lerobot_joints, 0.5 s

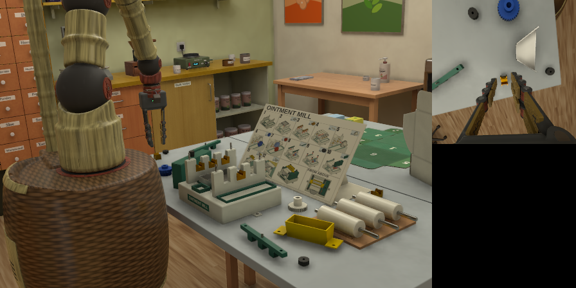R joints -53 22 34 88 0 37 -29, 371 458 794, 0 -1 -100, -99 13 0, 34. Torso joints 150. Base. Camera -219 -1152 1254, 44 85 -28, 88 -47 -6
{"j1.pos": -53.4, "j2.pos": 21.7, "j3.pos": 33.6, "j4.pos": 88.2, "j5.pos": -0.4, "j6.pos": 36.9, "j7.pos": -28.6, "grip.pos": 25, "t1.pos": 150.0, "forward.pos": 0.0, "left.pos": 0.0, "turn_left.pos": 0.0}

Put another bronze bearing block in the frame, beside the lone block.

{"j1.pos": -54.1, "j2.pos": 24.5, "j3.pos": 34.1, "j4.pos": 86.1, "j5.pos": 0.1, "j6.pos": 35.0, "j7.pos": -33.3, "grip.pos": 25, "t1.pos": 150.0, "forward.pos": 0.1, "left.pos": 0.0, "turn_left.pos": 0.0}
